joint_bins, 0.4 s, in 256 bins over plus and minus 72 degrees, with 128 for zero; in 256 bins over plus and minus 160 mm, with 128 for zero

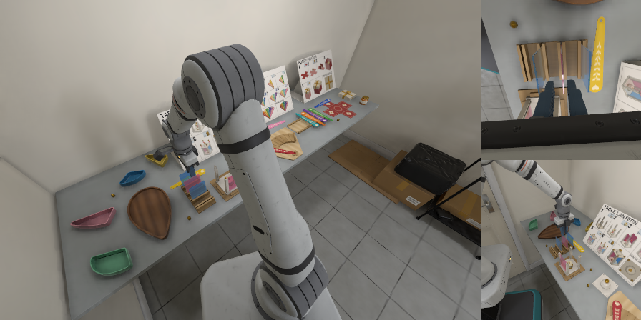R joints -25 28 108 0 45 90, 516 213 150, 0 -1 -100, 90 43 0, 18. Torso joints 485. Base. Head -14 47. Camera 1 131 736, 66 -17 -73, -24 -97 0

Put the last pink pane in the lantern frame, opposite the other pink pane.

127 131 128 128 125 130 42 128 128 128 128 128 128
